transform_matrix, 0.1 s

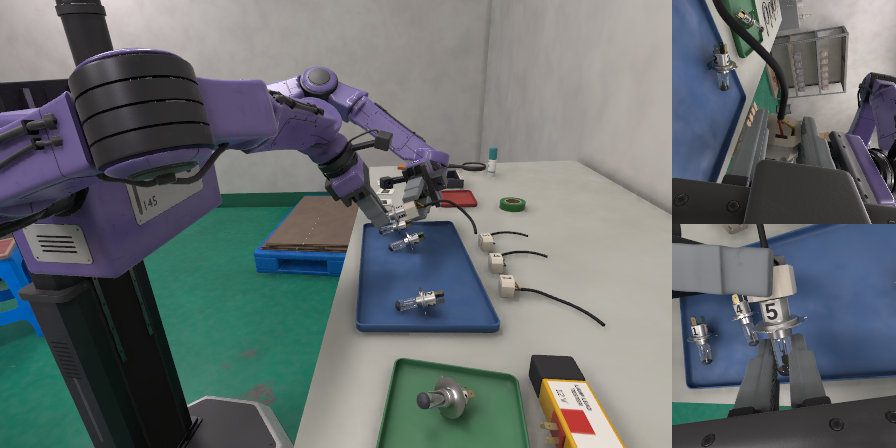R 492 89 115, 47 25 -85, 16 -97 -20, 15. L 556 99 133, -14 -98 -11, -35 -6 93, 29. Camera 571 -573 382, -22 90 -38, 97 21 -7
right matrix: 0.870 0.156 0.468 0.492 0.041 -0.968 0.247 0.089 0.492 -0.195 -0.848 0.115; gripper: 0.015
left matrix: 0.926 -0.352 -0.139 0.556 -0.169 -0.057 -0.984 0.099 0.339 0.934 -0.112 0.133; gripper: 0.029

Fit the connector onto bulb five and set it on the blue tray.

right matrix: 0.865 0.156 0.477 0.494 0.038 -0.968 0.248 0.089 0.500 -0.197 -0.843 0.116; gripper: 0.000
left matrix: 0.927 -0.349 -0.141 0.562 -0.171 -0.056 -0.984 0.099 0.335 0.936 -0.112 0.135; gripper: 0.001
